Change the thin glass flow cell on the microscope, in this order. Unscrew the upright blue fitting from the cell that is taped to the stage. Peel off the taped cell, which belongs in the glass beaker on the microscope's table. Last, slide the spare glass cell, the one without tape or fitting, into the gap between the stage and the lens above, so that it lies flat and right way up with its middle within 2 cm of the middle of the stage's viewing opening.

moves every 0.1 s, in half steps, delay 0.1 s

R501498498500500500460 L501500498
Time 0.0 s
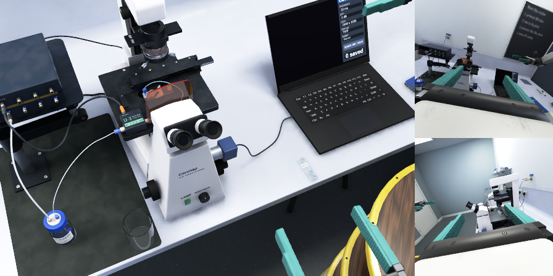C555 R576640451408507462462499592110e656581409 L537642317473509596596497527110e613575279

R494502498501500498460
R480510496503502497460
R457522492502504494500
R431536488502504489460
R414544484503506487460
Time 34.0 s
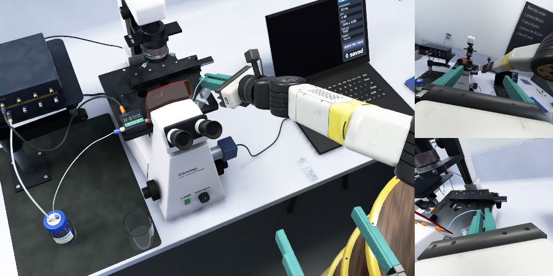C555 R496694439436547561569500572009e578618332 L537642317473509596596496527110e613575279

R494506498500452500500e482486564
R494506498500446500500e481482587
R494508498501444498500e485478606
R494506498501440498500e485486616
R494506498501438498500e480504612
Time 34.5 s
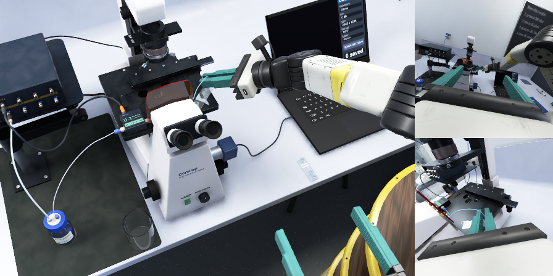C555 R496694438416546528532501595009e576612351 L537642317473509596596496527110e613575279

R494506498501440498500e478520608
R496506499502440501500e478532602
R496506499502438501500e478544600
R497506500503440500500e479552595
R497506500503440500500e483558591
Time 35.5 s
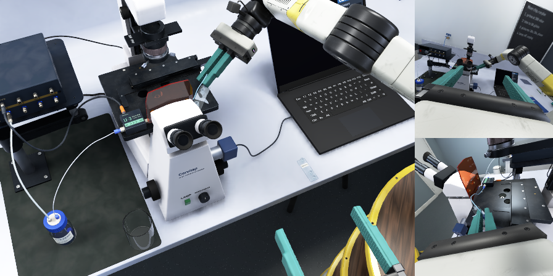C555 R495694435441546434426500567009e570632406 L537642317473510596596496527110e613575279

R510506498501456498500e519584588
R508504499500468500500e517582570
R507502501502480501500
R507492501502490501500
R507478501
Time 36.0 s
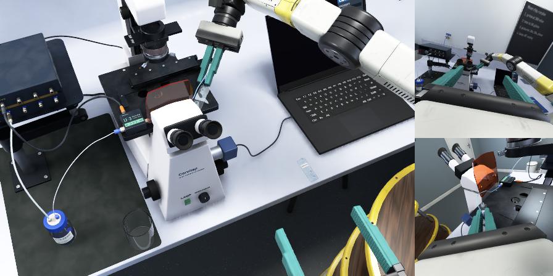C555 R496694435468547417407500536009e575650426 L537642317473510596596496527110e613575279

R507472501
R506478500
R504490498
hold
hold
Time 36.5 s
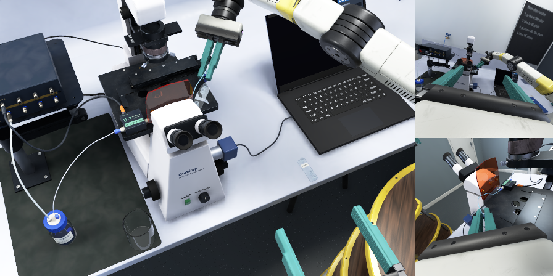C555 R496690435469547417406500535009e576649426 L537642317473510596596496527110e613575279

R495496496500512500500e500466487
R485496493500526500500
R478494489500538500500
R471496491501548498500
R468496491501552498500
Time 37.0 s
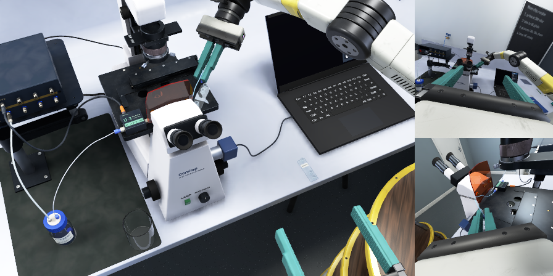C555 R493689434455546424414500551009e576635419 L537642317473510596596496527110e613575279

R465498491500552500500
R457500495501546498500e500454439
R444502497501538498500e490478447
R434502496502534501500e487494457
R432502497500532500500
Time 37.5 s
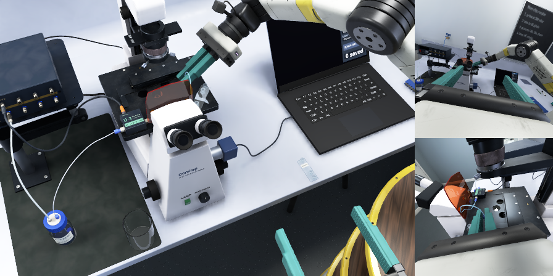C555 R480689432427547451445501583009e577617402 L537642317473509596596496527110e613575279

R431504494499526502500
R434506491499522507500
R439508488498516511500
R442508485495512512500
R448512487495510512500e477536493
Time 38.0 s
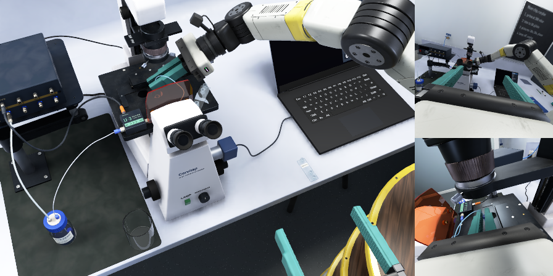C555 R461691430415543469465500594009e573620395 L537642317473509596596496527110e613575279

R457512489498508511500e477536493
R472512492
R489510498500502503507
hold
R503500500
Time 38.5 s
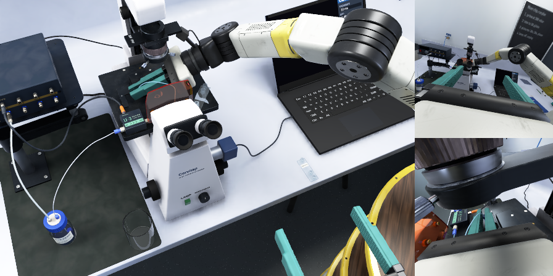C555 R451695428411536473471500596009e568627394 L537642317473509596596496527110e613575279

hold
hold
hold
hold
R502498501
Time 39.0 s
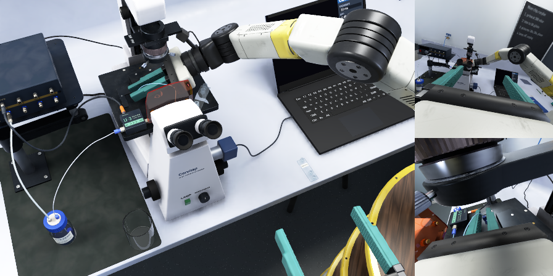C555 R451695428411536473471500596016e568627394 L537642317473509596596496527110e613575279

R500498503
hold
hold
hold
R509498502
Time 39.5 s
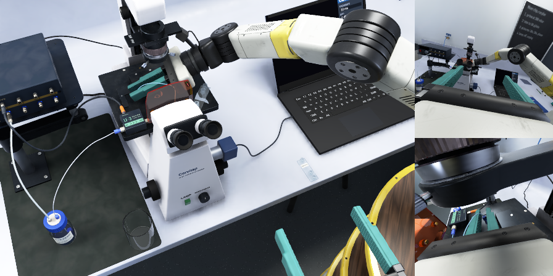C555 R451695428411536473471500596016e568627394 L537642317473509596596496527110e613575279

R517498504
R528496508
R538496511498500499500
R549494513502498491500
R559492514505494485515
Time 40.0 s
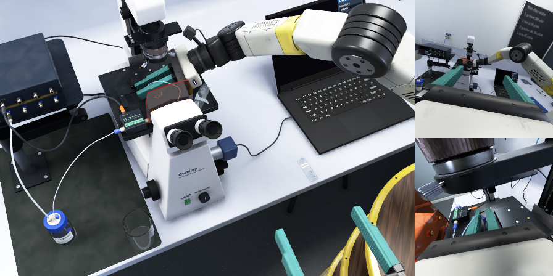C555 R456695430411536473471500596016e570624395 L537642317473509596596496527110e613575279

R565486514505490485500e516474503
R569484517505484488500e516482512
R569480517502476494500e516492530
R571478519500470497500e515504544
R568480516503464497500
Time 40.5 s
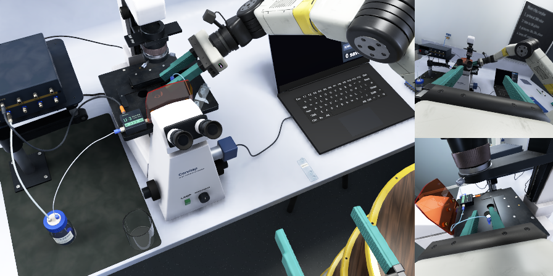C555 R474691434419546464460500591031e576616398 L537642317474509596596496527110e613575279

R564482515505462497500
R555490513509460492500
R546496511512456489500
R540500508515454486500
R538502509517454486500
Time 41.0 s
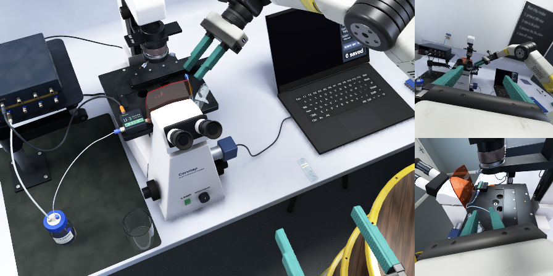C555 R489688438440554441429498571031e578621410 L537642317473509596596496527110e613575279

R533504507517456486500
R530504508516460487500
R523502507512472492500
R516500503507482495500
R508498499
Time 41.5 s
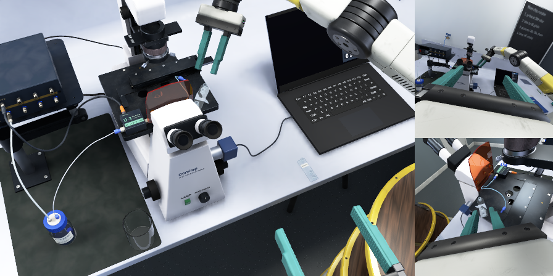C555 R498689441472570434408500539031e576637420 L537642318473510596596496527110e613575279

R504500498500498500500
R503498497
hold
R501498498500500500489
R498500499500506500500
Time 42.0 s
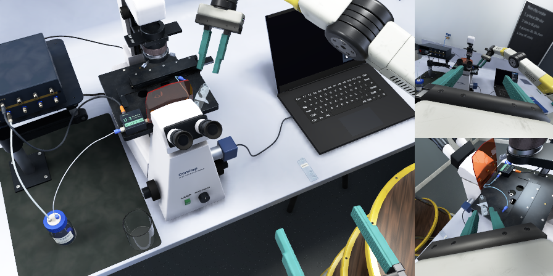C555 R498689441475571434407501536031e576639422 L537642317473510596596496527110e613575279

R496500499500514500500
R489498498502526501500e492454457
R484500500503538500500
R480502501503544500500
R479506503504548498500
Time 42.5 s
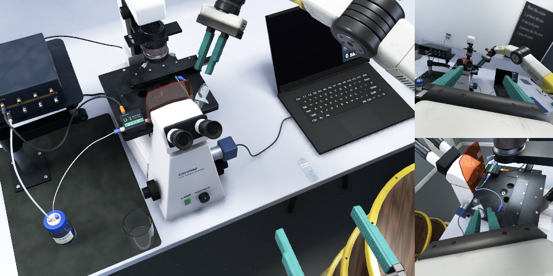C555 R495690441460571442418500557020e575629414 L537642317473509596596496527110e613575279

R476510506504548498500
R475512508504548498500
R478516510503546497500e493478447
R481516507503540497500
R485512505503530497500
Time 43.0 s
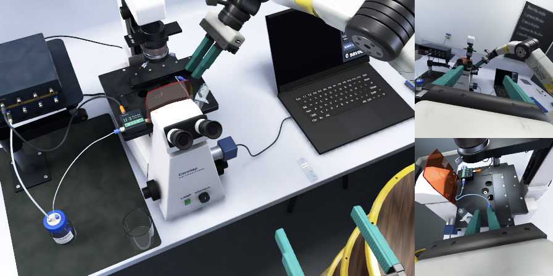C555 R488694443441573466450500587020e576617398 L537642317473509596596496527110e613575279

R492504503503518497500
R497502503501508498500
hold
hold
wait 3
R500498497
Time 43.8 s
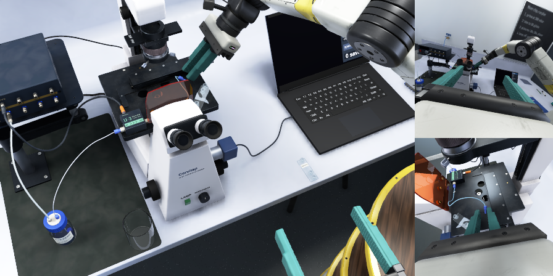C555 R486695444438574474461500592020e575615393 L537642317473509596596496527110e613575279

hold
hold
hold
R498502499
R491506498
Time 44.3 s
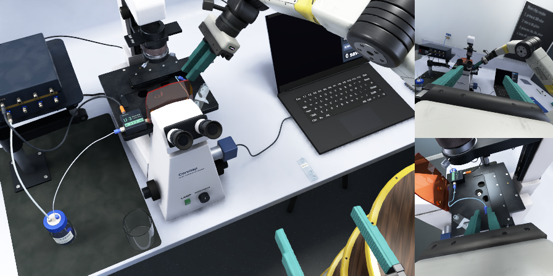C555 R485695444438574474461500592020e575615393 L537642317473509596596496527110e613575279

R485506495500502500500
R482506493
R484504491
R485502493
R490498494
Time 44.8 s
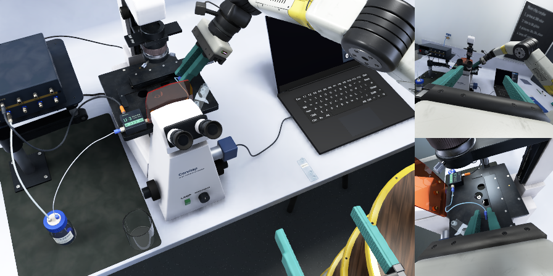C555 R481697442438575475462500592020e573618392 L537642317473509596596496527110e613575279

R495498496
hold
hold
R503498500499500502488
hold
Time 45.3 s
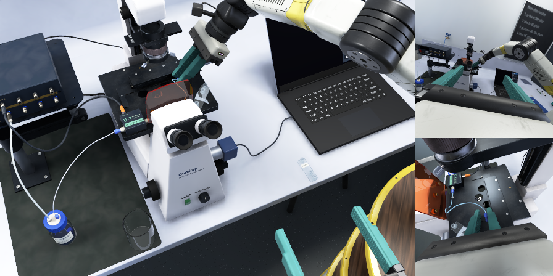C555 R479697441438574475462500592020e572619392 L537642317473509596596496527110e613575279

hold
hold
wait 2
R502498501500500500497
hold
hold
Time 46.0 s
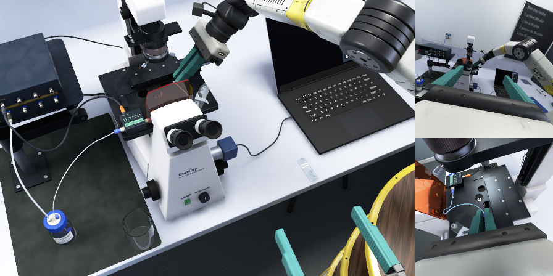C555 R479697442438574474462500592009e572619392 L537642317473509596596496527110e613575279

hold
R501490496500500506500
R499482492498500511500
R499478492495500512500
R500480494495500512500
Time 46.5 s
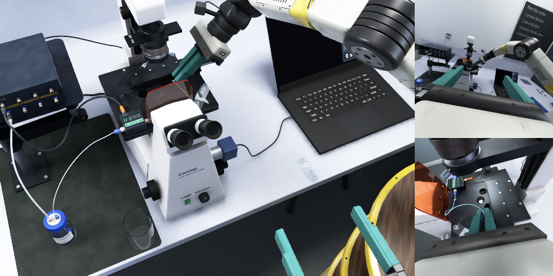C555 R479695440434570473462499592008e574617392 L537642317473509596596496527110e613575279

hold
hold
R503498500499500502500
hold
R503498500
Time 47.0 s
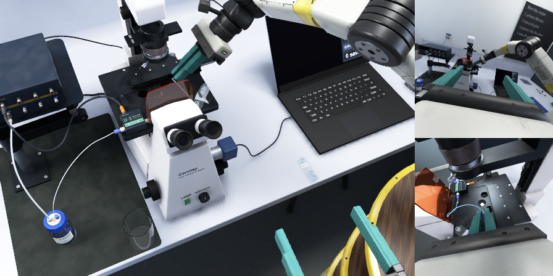C555 R479693440431567472462499592008e575615393 L537642317473509596596496527110e613575279

R501498498
R497498495499500504500
R489498491496500507500
R478496486494500513500e490516505
R466494478492498519500
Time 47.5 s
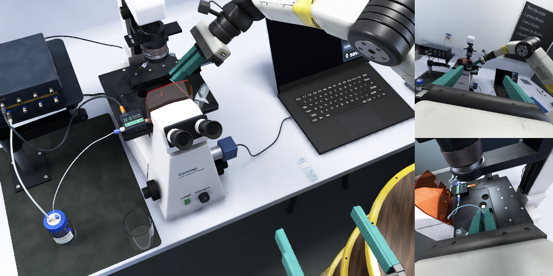C555 R476693439428563471462500592008e575615393 L537642317473509596596496527110e613575279

R458496475490500523500
R456496478490500523500
R453498475490500521500
R451500477492500519500
R453500478493500518500
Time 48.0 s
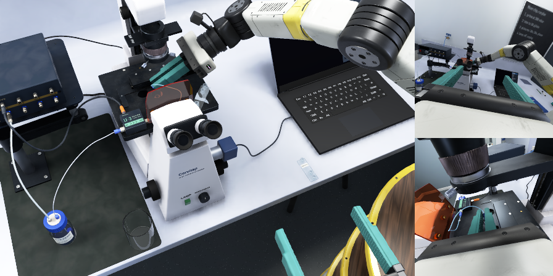C555 R463692432418545465461500592008e572621396 L537642317473509596596496527110e613575279

R454502479494500513500
R458504482497500510500e479538500
R462506483499500507500
R474508488499500504500
R488508495499502502508
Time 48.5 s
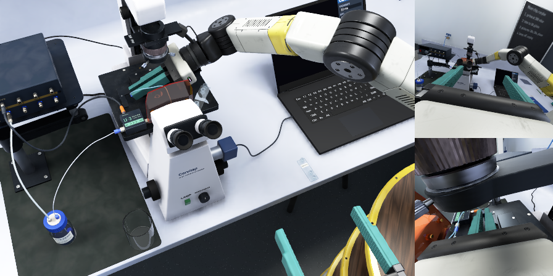C555 R451694427414536463461500592008e568630397 L537642317473509596596496527110e613575279

hold
hold
hold
hold
hold
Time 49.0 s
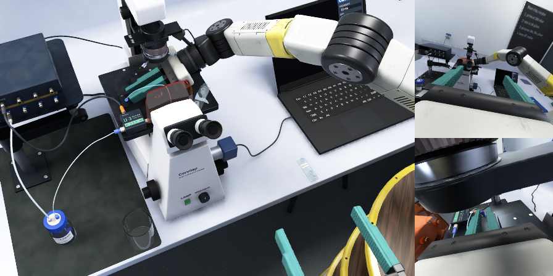C555 R450695426414535464462500592016e567631397 L537642317473509596596496527110e613575279

hold
hold
hold
R503498503
hold
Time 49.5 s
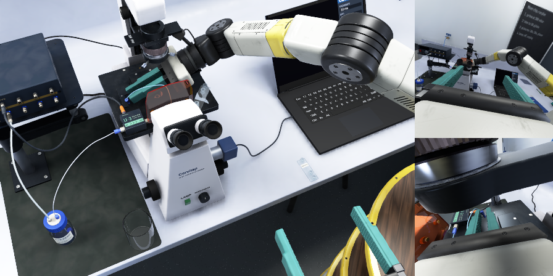C555 R450695426414535464462500592016e567631397 L537642317473509596596496527110e613575279

R503498500
hold
hold
hold
hold
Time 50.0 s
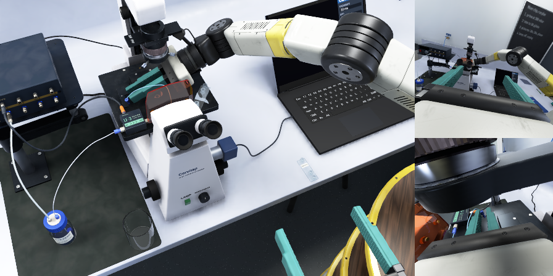C555 R450695427414535464462500592016e567631397 L537642317473509596596496527110e613575279

R503498500500500500490
R504500501
R504502501
R504502501
R504504501
R505504504
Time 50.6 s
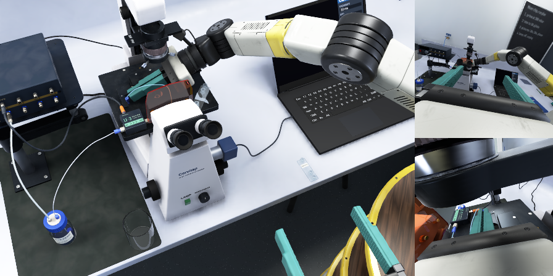C555 R450696427414535464462500592003e567631398 L537642317473509596596496527110e613575279

R510504506501498498500
R513502509
R513500509
R510500506
hold
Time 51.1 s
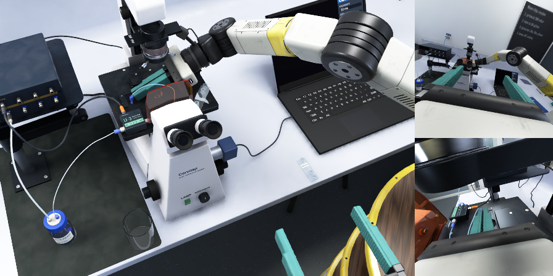C555 R453697429414536464461500592003e567631399 L537642317473509596596496527110e613575279

R504500501
hold
hold
hold
R503498500501500496500
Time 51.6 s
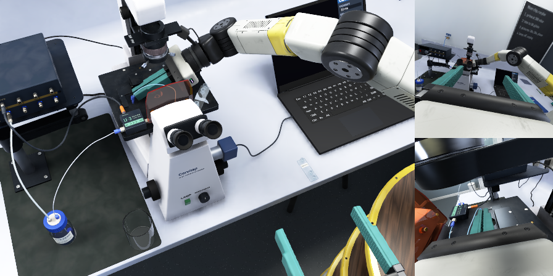C555 R453697429414536464461500592003e568631399 L537642317473509596596496527110e613575279

R504498501504500493500
R506498502506498490500
R509498505506496487500
R513498509507492485500
R521496510506488487500
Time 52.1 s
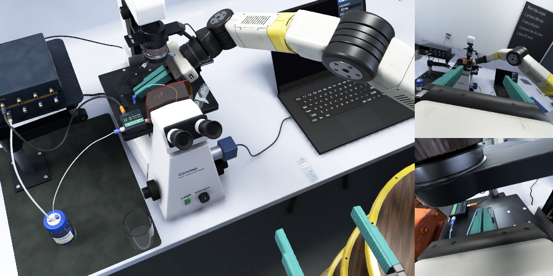C555 R454697430419546464459500591003e568631398 L537642317473509596596496527110e613575279

R532496515505486488500
R542494518505486491500
R548492518505486491500
R552492516506484490500e504504517
R558492518506482490500e504504517
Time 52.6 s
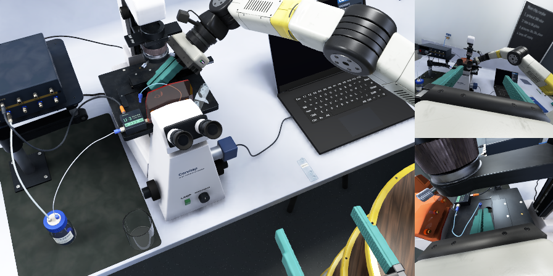C555 R464696434430556456447500585003e569630402 L537642317473509596596496527110e613575279

R561490518508480491528
R565484516508476491500
R568482513508472491500
R569480512508466491500
R570480507509458492500
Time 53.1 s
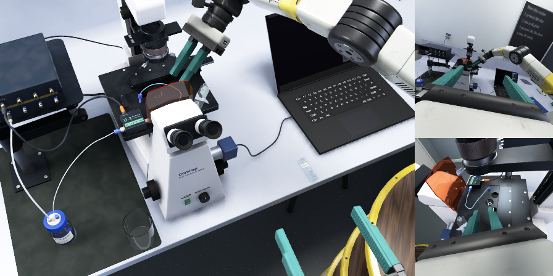C555 R481693439446565447429499571031e572629407 L537642317473509596596496527110e613575279

R570484507508454494500
R564488508504456495500
R551494505503464497500
R534498500501474498500
R517498499500486500500
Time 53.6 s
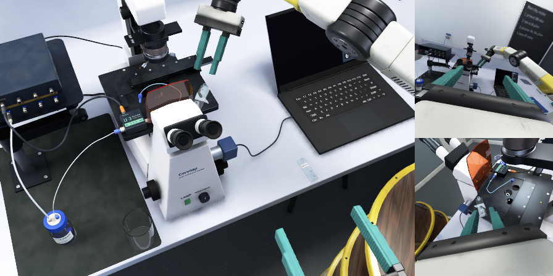C555 R497690441472571435408500539031e575636419 L537642318473510596596496527110e613575279

hold
R504498498
hold
R503500497
R501504496
R499508492
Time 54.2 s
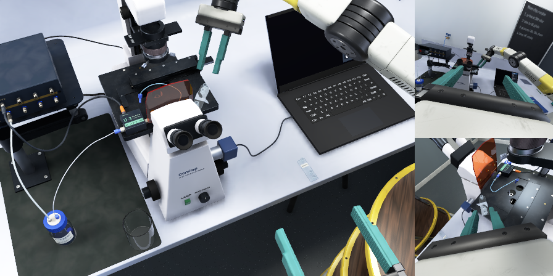C555 R498690441474571434407500536031e575639421 L537642317473510596596496527110e613575279

R497518485500498500500
R495526478
R495528478e484508479
R496522480
R499516486
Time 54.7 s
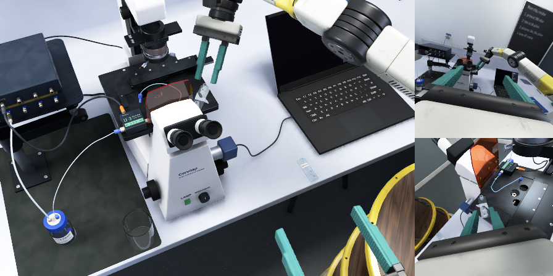C555 R497695437475571434406500535031e573639417 L537642317473510596596496527110e613575279

R502510491
hold
hold
R501498498500500500478
hold
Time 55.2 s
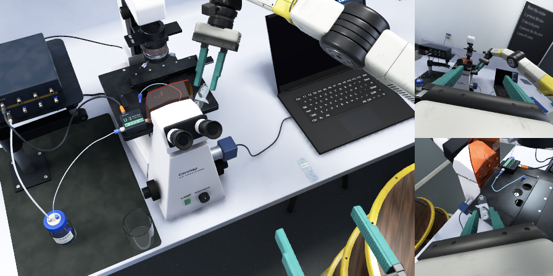C555 R496698435475571434406500535031e572638415 L537642317473510596596496527110e613575279

hold
hold
hold
hold
hold
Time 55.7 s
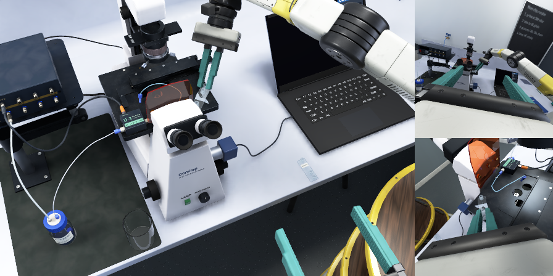C555 R496698435475571434406500535012e572639415 L537642317473510596596496527110e613575279

hold
R503490500
R503482500
R503470500
R503462500
R503466500
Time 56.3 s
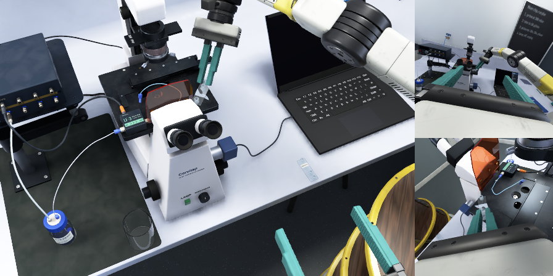C555 R496693435475571434406500535012e572637415 L537642317473510596596496527110e613575279

R503476500500498500500
hold
R504496498500500500500
R503498497
hold
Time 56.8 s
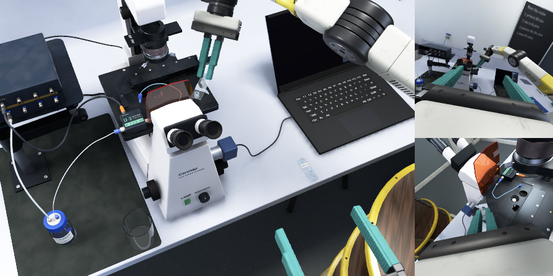C555 R496689435476571434406500534012e573637416 L537642317473510596596496527110e613575279

R503498500
R508490499507496501500 L502498491
R517480499516488503500 L500496482
R527462497528478508500 L498494469
R534448497538470509500 L495492456
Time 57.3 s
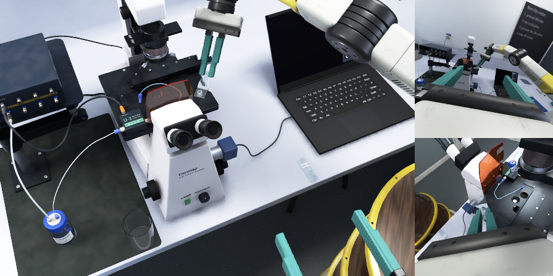C555 R498687435478576438404496528012e573633414 L537641315474510596596496527110e613575278

R536440494545464509500 L495492448
R534438495549462510500e507434419 L494492445
R523436491549462510500 L493492444
R513436485549462510500 L493490444
R500438479547462509500 L494490445
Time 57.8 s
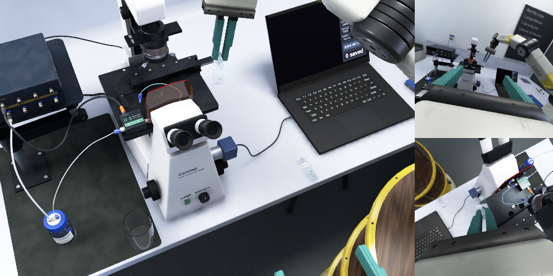C555 R506670434485594470402481489012e576614393 L534639300473510596596496527110e608576275

R489438472547462509500 L496490446
R482438469549462510500 L493492449
R475436465548464512500e520472412 L495492454
R467442459543466511500e515484418 L499492467
R462446452542468510500 L500496482
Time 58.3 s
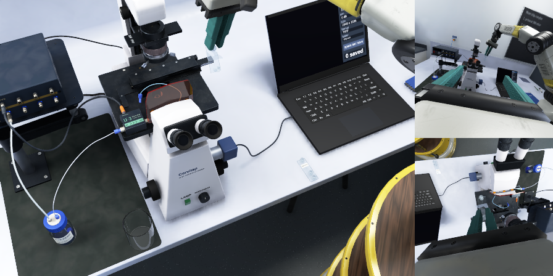C555 R500653425479597508416487447012e583601369 L532637286474510596596496527110e602579270

R453452444538470509500 L501498493
R444456436535472509500
R438466431532476506500
R436476424529478506500
R439492421522482505500e479536453
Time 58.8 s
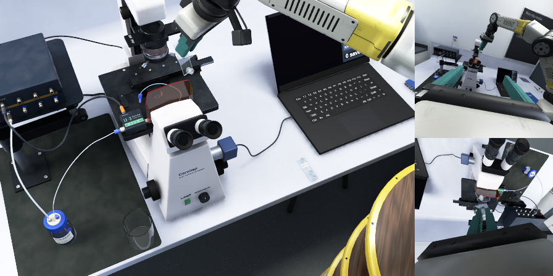C555 R485641407467588533434504425012e586601351 L532637284473510596596496527110e601579269

R443506419516488506500
R448526419510492503500
R456542420506494502500
R460556421
R461562419
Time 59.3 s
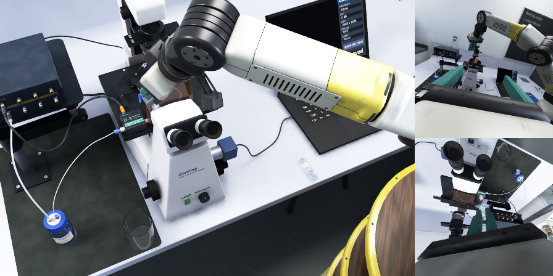C555 R469648384461583540441511420012e580611339 L532637284473509596596496527110e601579269

R464566419
R464566422
R468566430
R473568442
R478570455e476556488
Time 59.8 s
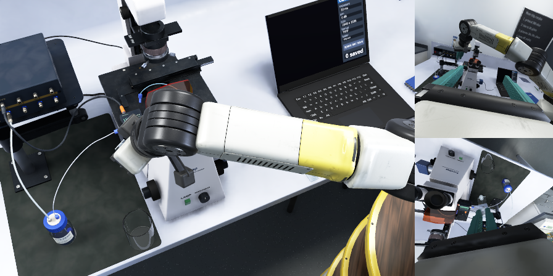C555 R458667363461583540441511420012e573625334 L532637284473509596596496527110e601579269

R483572467
R490572484
R497574495
R497574497
R497576500
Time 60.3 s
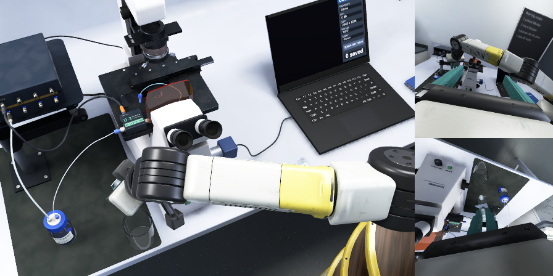C555 R454688357461583540441511420012e569637329 L532637284473509596596496527110e601579269

R497576503
R499576502
R497572500e491544492
R497566500
R499548502
